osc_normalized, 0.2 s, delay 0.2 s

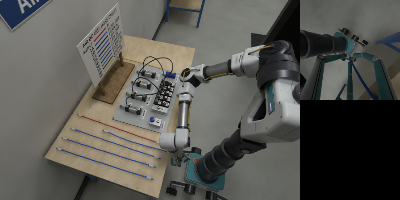R 238 98 782, -36 -4 -93, 93 3 -36, 25, tips 0 -19 200, 16 9 200, -17 9 200. Base. Camera 330 417 1841, 18 -53 -83, -95 -31 -1

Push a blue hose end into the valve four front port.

[0.000, 0.000, 0.000, 0.000, 0.000, 0.000, 0.86, 0.000, 0.005, -0.005, -0.009, -0.005, 0.000, 0.009, 0.000, 0.000, 0.000, 0.000, 0.000]
